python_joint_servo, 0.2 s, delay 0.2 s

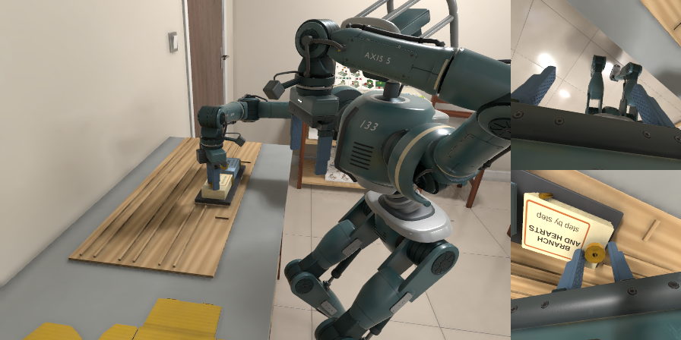R joints 84 35 -77 94 -94 100 48, 488 -147 76, 0 0 -100, -18 98 0, 35. L joints -27 135 60 105 135 -99 52, 357 215 309, 0 0 -100, 0 -100 0, 110. Torso joints 260. Base. Camera 619 758 560, -25 -87 -43, -96 27 2
right.servo_j([1.468, 0.604, -1.337, 1.641, -1.647, 1.748, 0.842])
right.gripper.move(0.035)
left.servo_j([-0.465, 2.355, 1.050, 1.829, 2.349, -1.725, 0.899])
left.gripper.move(0.110)
torso.move(0.260)
base.move(0.000, 0.000, 0.000)

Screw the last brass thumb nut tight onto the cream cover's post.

right.servo_j([1.478, 0.606, -1.350, 1.639, -1.637, 1.740, -0.061])
